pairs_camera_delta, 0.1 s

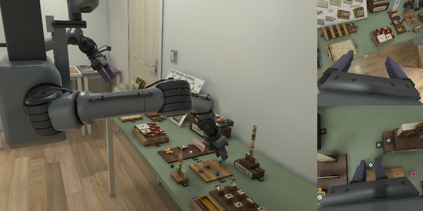R 273 217 1096, 41 76 51, 50 28 -82, 26. L -264 -151 1379, 56 81 17, -9 26 -96, 94. Base. Camera 572, 2 -95 -31

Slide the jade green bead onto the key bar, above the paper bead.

R: position x=+2 y=+15 z=+8 rotation rx=+0.1 ry=+0.0 rz=-0.1 | L: position x=+0 y=+0 z=+0 | base forward=+0 left=+0 turn_left=+0.0
